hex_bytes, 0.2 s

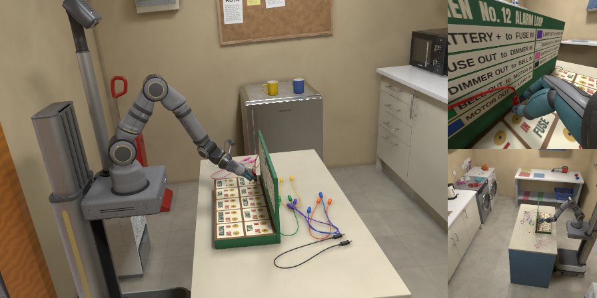R 54 671 1347, 66 71 25, 37 -1 -93, 1, tips 13 30 105, 13 50 105, 5 38 54. Base. Camera 756, -3 37 93, 100 9 0

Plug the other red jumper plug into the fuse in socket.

7C87EB83D7E480F7F2FFF800800800800800800800800800800800800
